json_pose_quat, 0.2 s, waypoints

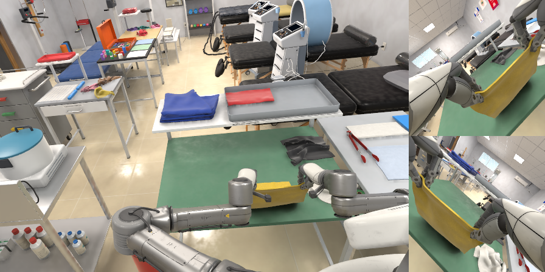R 589 -45 240, 30 7 -95, 93 20 31, 0, tips 17 42 135, 19 55 136, 7 53 137, -11 51 132. L 598 152 240, 30 -10 -95, -90 29 -31, 0, tips 17 -41 135, 26 -54 136, 7 -54 137, -11 -51 132. Base. Camera -134 304 1028, 82 1 -57, -6 -99 -10
{"right": {"position": [0.589, -0.045, 0.240], "rotation": [0.097, 0.621, 0.768, 0.123], "gripper": 0.000, "thumb": [0.017, 0.042, 0.135], "index": [0.019, 0.055, 0.136], "middle": [0.007, 0.053, 0.137], "ring": [-0.011, 0.051, 0.132]}, "left": {"position": [0.598, 0.152, 0.240], "rotation": [0.093, -0.582, 0.798, -0.130], "gripper": 0.000, "thumb": [0.017, -0.041, 0.135], "index": [0.026, -0.054, 0.136], "middle": [0.007, -0.054, 0.137], "ring": [-0.011, -0.051, 0.132]}, "base": [0.000, 0.000, 0.000]}

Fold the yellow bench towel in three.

{"right": {"position": [0.579, -0.048, 0.288], "rotation": [0.077, 0.624, 0.772, 0.092], "thumb": [0.021, 0.074, 0.121], "index": [0.020, 0.035, 0.128], "middle": [0.006, 0.043, 0.131], "ring": [-0.011, 0.052, 0.132]}, "left": {"position": [0.588, 0.150, 0.289], "rotation": [0.070, -0.585, 0.802, -0.097], "thumb": [0.020, -0.070, 0.123], "index": [0.021, -0.038, 0.129], "middle": [0.006, -0.044, 0.132], "ring": [-0.011, -0.052, 0.132]}}
